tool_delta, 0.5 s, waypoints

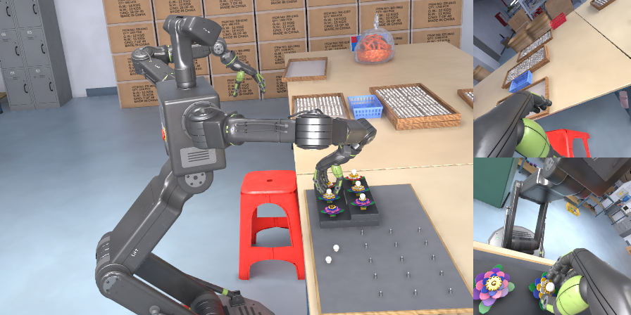R 224 743 1620, 0 100 0, -89 0 46, 25, tips 14 27 124, 21 67 125, 4 66 125, -13 67 122, -28 69 109. L 1 561 2230, 0 100 0, -98 0 -21, 96, tips 15 12 123, 21 -106 124, 4 -106 125, -13 -107 122, -28 -104 102. Base. Camera 815, -3 35 94, 100 9 0

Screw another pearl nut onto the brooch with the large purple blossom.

R497501499500500398500t501500500i500500500m500500500r500500500l500500500 L499500500 B500500500
